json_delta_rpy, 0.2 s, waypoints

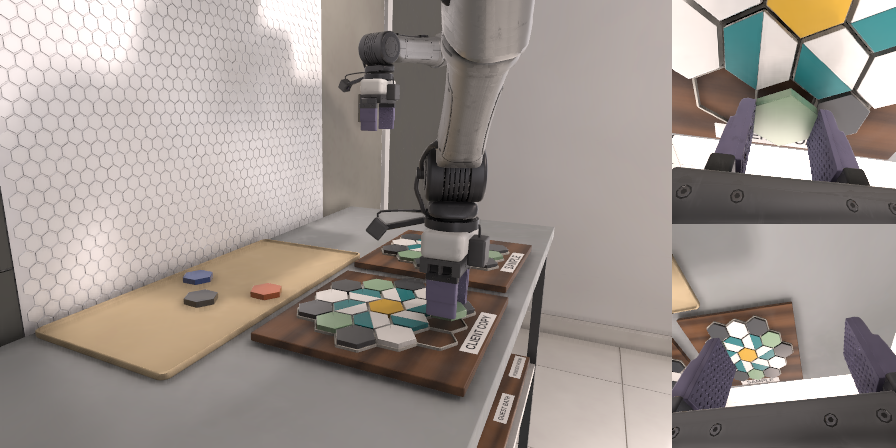R 230 -230 266, 0 0 -100, 0 -100 0, 94. L -84 251 52, 0 0 -100, 0 -100 0, 47. Base. Camera -243 872 309, 46 -86 -23, -88 -47 0

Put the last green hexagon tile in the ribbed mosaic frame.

{"left": {"position": {"x": 1.1, "y": 0.7, "z": 0.3}, "grip": 0.39}, "base": {"forward": 0.0, "left": 0.2, "turn_left": 0.0}}
